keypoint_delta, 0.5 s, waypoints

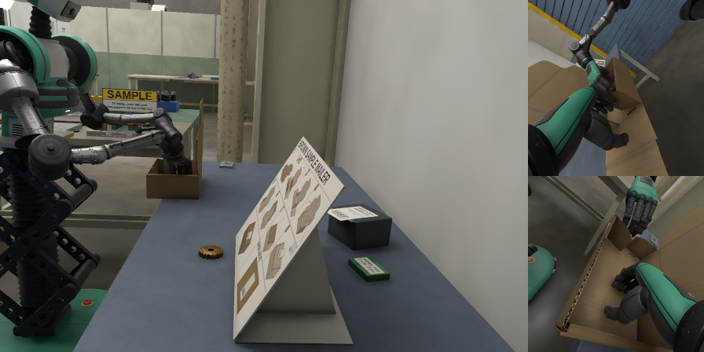R -274 414 1356, 1 100 -1, 3 1 100, 39, tips 15 18 125, 21 71 125, 4 72 125, -12 72 122, -27 74 109. L -327 384 1552, 33 91 -25, -10 30 95, 54, tips 15 -12 124, 21 -81 125, 4 -81 125, -12 -82 122, -27 -84 109. Base. Camera 1232, 1 26 97, 100 -6 0

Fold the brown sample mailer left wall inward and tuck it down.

R500514498498500492498501505t498499500i501510502m499501501l500500500 L504500449500502504501499496t500500500i500499500m500499500r500500500l499499500 B499500500
